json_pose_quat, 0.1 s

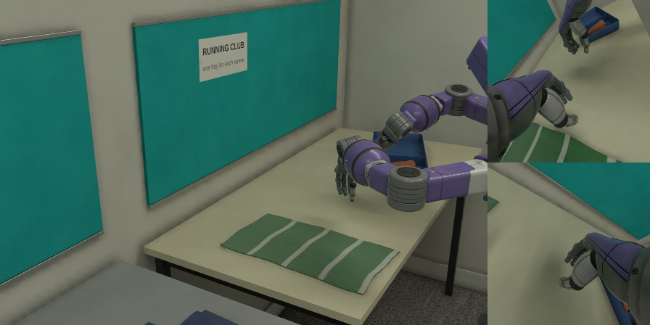R 575 5 129, 0 0 -100, 98 -20 0, 35, tips 15 22 124, 21 71 126, 4 72 125, -12 72 122. L 534 204 123, -6 -6 -100, -67 75 0, 34, tips 15 -23 124, 21 -71 126, 4 -71 126, -12 -72 122. Base. Camera -242 1672 823, 60 -72 -34, -77 -64 -2
{"right": {"position": [0.575, 0.005, 0.129], "rotation": [0.001, 0.774, 0.633, -0.002], "gripper": 0.035, "thumb": [0.015, 0.022, 0.124], "index": [0.021, 0.071, 0.126], "middle": [0.004, 0.072, 0.125], "ring": [-0.012, 0.072, 0.122]}, "left": {"position": [0.534, 0.204, 0.123], "rotation": [0.041, 0.356, -0.933, 0.017], "gripper": 0.034, "thumb": [0.015, -0.023, 0.124], "index": [0.021, -0.071, 0.126], "middle": [0.004, -0.071, 0.126], "ring": [-0.012, -0.072, 0.122]}, "base": [0.000, 0.000, 0.000]}

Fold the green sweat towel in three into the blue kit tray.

{"right": {"position": [0.575, 0.004, 0.128], "rotation": [0.000, 0.774, 0.633, -0.002], "index": [0.021, 0.072, 0.126]}, "left": {"position": [0.560, 0.203, 0.118], "rotation": [0.040, 0.465, -0.885, -0.009], "thumb": [0.015, -0.022, 0.124]}}
